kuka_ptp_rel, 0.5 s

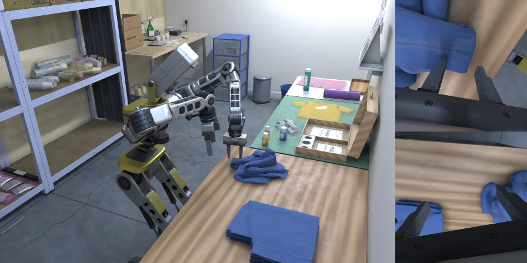R joints 131 41 -107 113 -62 86 -130, 381 -139 221, 10 2 -99, -29 96 -1, 110. L joints 124 22 -135 110 115 -54 165, 400 108 43, 0 0 -100, -99 -14 0, 48. Torso joints 315. Base. Camera 879 -1282 893, -40 81 -44, 90 43 -3

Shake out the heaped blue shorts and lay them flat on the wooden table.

R: PTP_REL {A1 -0.04, A2 -0.06, A3 -0.02, A4 -0.09, A5 -0.01, A6 0.00, A7 -0.04}
L: PTP_REL {A1 -2.38, A2 -0.74, A3 -1.61, A4 0.03, A5 -2.76, A6 2.69, A7 2.24}
